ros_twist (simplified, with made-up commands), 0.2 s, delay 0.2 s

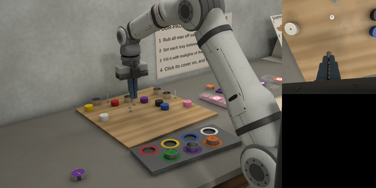R 656 9 116, 0 0 -100, -15 -99 0, 2. Base. Camera -315 558 529, 81 -48 -35, -53 -84 -6

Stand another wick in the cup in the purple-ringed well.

twist: {linear: {x: -0.230, y: -0.018, z: -0.002}, angular: {x: -0.01, y: 0.01, z: 0.11}}
gripper: {position: 0.004}
cmd_vel: {linear: {x: 0.000, y: 0.000}, angular: {z: 0.00}}
